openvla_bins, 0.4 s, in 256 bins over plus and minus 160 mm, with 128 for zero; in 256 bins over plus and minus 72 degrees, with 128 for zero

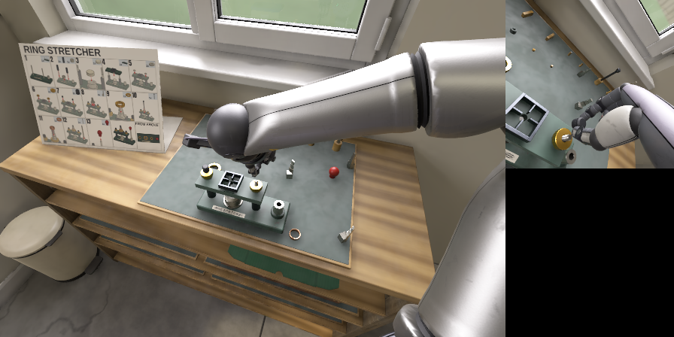R 9 -1 500, 0 66 75, 46 -67 58, 4, tips 13 27 104, 14 49 106, 6 37 54, -8 36 49. Base. Head -12 49. Camera 1337, 0 -66 -75

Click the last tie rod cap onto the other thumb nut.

127 136 131 128 128 128 0 128 125 129 127 129 129 128 128 128 128 128 128 128 128 128 128 128
